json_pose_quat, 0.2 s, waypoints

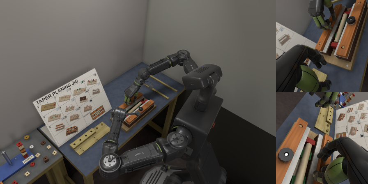R 473 -83 103, 0 0 -100, 33 94 0, 30, tips 16 24 124, 23 69 126, 7 69 125, -10 40 66, -21 39 59. L 422 124 139, 0 0 -100, -64 77 0, 37, tips 15 -21 124, 24 -72 126, 6 -73 125, -10 -40 66, -22 -39 59. Base. Camera -57 836 1204, 34 -64 -68, -85 -52 7
{"right": {"position": [0.473, -0.083, 0.103], "rotation": [0.001, 0.167, 0.986, 0.000], "gripper": 0.030, "thumb": [0.016, 0.024, 0.124], "index": [0.023, 0.069, 0.126], "middle": [0.007, 0.069, 0.125], "ring": [-0.010, 0.040, 0.066], "little": [-0.021, 0.039, 0.059]}, "left": {"position": [0.422, 0.124, 0.139], "rotation": [0.000, 0.340, -0.941, 0.002], "gripper": 0.037, "thumb": [0.015, -0.021, 0.124], "index": [0.024, -0.072, 0.126], "middle": [0.006, -0.073, 0.125], "ring": [-0.010, -0.040, 0.066], "little": [-0.022, -0.039, 0.059]}, "base": [0.000, 0.000, 0.000]}

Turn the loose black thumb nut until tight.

{"right": {"position": [0.472, -0.100, 0.102], "rotation": [-0.001, 0.168, 0.986, 0.000], "gripper": 0.028, "thumb": [0.016, 0.026, 0.124], "index": [0.023, 0.068, 0.126], "middle": [0.007, 0.070, 0.125], "ring": [-0.010, 0.040, 0.065], "little": [-0.021, 0.040, 0.058]}, "left": {"position": [0.422, 0.124, 0.138], "rotation": [0.001, 0.340, -0.941, 0.001], "thumb": [0.015, -0.020, 0.124], "index": [0.024, -0.073, 0.126], "middle": [0.006, -0.072, 0.125], "little": [-0.021, -0.039, 0.059]}}
